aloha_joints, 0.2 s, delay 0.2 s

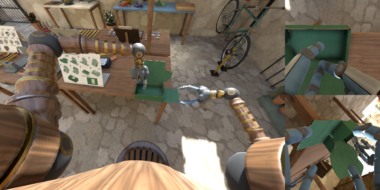R joints 94 52 -95 110 105 -69 -66, 573 -282 899, 23 83 -50, 13 49 86, 129, tips 0 -75 179, 75 0 179, 0 74 179, -74 0 179. L joints 35 95 -100 112 92 -76 30, 612 72 952, 0 -3 -100, -69 72 -2, 0, tips 0 -21 165, 38 -4 190, -1 -38 190, -37 -3 190. Torso joints 307. Base. Camera 107 5 1540, 56 6 -83, 10 -99 0
[0.613, 1.666, -1.754, 1.946, 1.599, -1.332, 0.516, 0.00, 0.000, -0.021, 0.165, 0.038, -0.004, 0.190, -0.001, -0.038, 0.190, -0.037, -0.003, 0.190, 1.637, 0.907, -1.656, 1.928, 1.835, -1.199, -1.147, 0.66, 0.000, -0.075, 0.179, 0.075, 0.000, 0.179, 0.000, 0.074, 0.179, -0.074, 0.000, 0.179, 0.307, 0.000, 0.000, 0.000]

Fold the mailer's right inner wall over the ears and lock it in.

[0.613, 1.663, -1.756, 1.946, 1.596, -1.331, 0.516, 0.00, 0.000, -0.029, 0.160, 0.033, -0.005, 0.189, 0.000, -0.033, 0.189, -0.032, -0.003, 0.190, 1.637, 0.907, -1.656, 1.928, 1.835, -1.199, -1.147, 0.65, 0.000, -0.072, 0.179, 0.072, 0.000, 0.179, 0.000, 0.071, 0.179, -0.071, 0.000, 0.179, 0.307, 0.000, 0.000, 0.000]
